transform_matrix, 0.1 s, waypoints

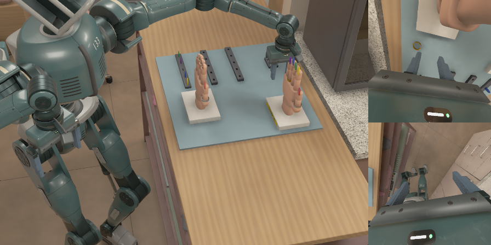R 353 -298 1219, 1 0 -100, 0 -100 0, 110. L 469 588 964, 0 0 -100, -64 -77 0, 42. Base. Camera 1148 -791 2215, -45 55 -70, 78 63 0
right matrix: 1.000 0.000 0.005 0.353 0.000 -1.000 -0.003 -0.298 0.005 0.003 -1.000 1.219; gripper: 0.110
left matrix: 0.768 -0.640 -0.001 0.469 -0.640 -0.768 -0.001 0.588 0.000 0.002 -1.000 0.964; gripper: 0.042
base: 0.000 0.000 0.000

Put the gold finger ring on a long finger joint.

right matrix: 1.000 0.000 0.000 0.353 0.000 -1.000 0.001 -0.298 0.000 -0.001 -1.000 1.219
left matrix: 0.755 -0.656 0.000 0.491 -0.656 -0.755 0.004 0.617 -0.003 -0.003 -1.000 0.940
